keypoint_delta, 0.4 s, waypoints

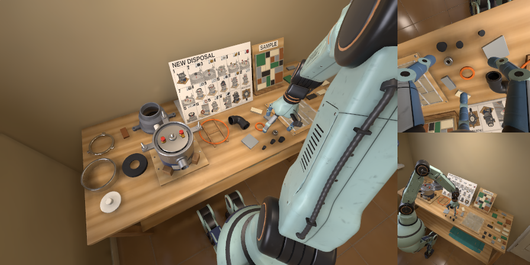R 335 541 407, -1 100 0, -92 -1 38, 105, tips 0 -66 147, 50 29 147, -50 29 147. Base. Camera 637, 0 83 55, 100 0 0

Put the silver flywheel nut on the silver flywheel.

R542533509501499490502500514t500502499i504503499m495502499
